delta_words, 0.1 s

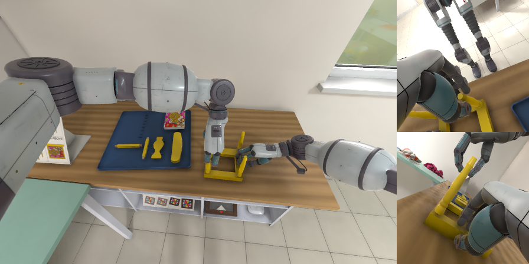R 208 651 430, -56 82 6, -82 -57 7, 19, tips 21 38 153, 30 77 154, 6 78 155. L 44 530 389, -3 98 18, -5 -18 98, 16, tips 21 -40 153, 34 -76 154, 9 -77 155. Base. Head 6 46. Camera 686, 0 72 70, 100 0 0

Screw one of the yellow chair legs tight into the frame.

R right 1 down 7 near 1 tipnear 1 tipright 1 close 15t500500500i500500500m500492498 L left 3 down 1 away 1 ccw 30 tipright 1 open 1t501499500i500500500m500500500 B500500500
